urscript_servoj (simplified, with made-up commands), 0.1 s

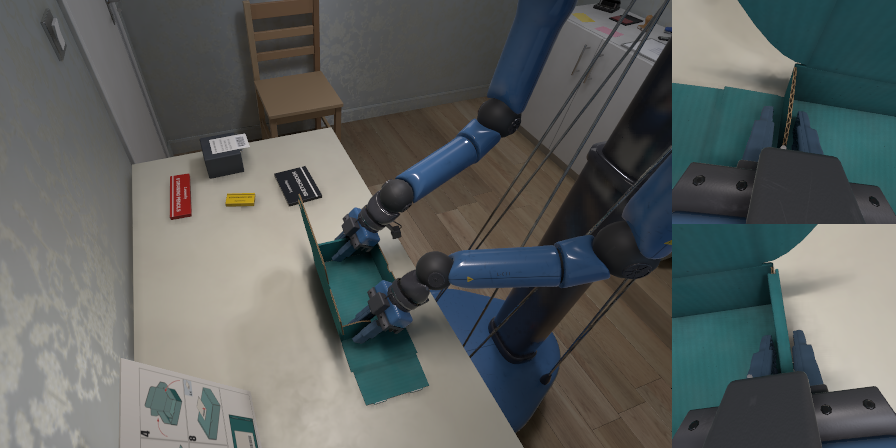R joints -20 -3 82 -21 -47 25, 512 -117 26, 60 -6 -80, 5 -99 11, 22. L joints -21 -3 80 -24 -39 36, 523 108 27, 67 2 -74, 3 -100 0, 24. Torso joints 801. Base. Camera 685 507 825, -18 -66 -73, -97 25 1
right: servoj([-0.3536, -0.0541, 1.4286, -0.3645, -0.8176, 0.4438])
right: rq_move(197)
left: servoj([-0.3613, -0.0560, 1.3924, -0.4138, -0.6873, 0.6309])
left: rq_move(189)
set_torso([0.801])
set_base([0.000, 0.000, 0.0000])

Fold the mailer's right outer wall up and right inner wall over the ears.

right: servoj([-0.3234, -0.0630, 1.4167, -0.3081, -0.7453, 0.4105])
right: rq_move(254)
left: servoj([-0.3655, -0.0857, 1.4541, -0.4245, -0.7072, 0.6317])
set_torso([0.800])
set_base([0.000, 0.000, -0.0003])
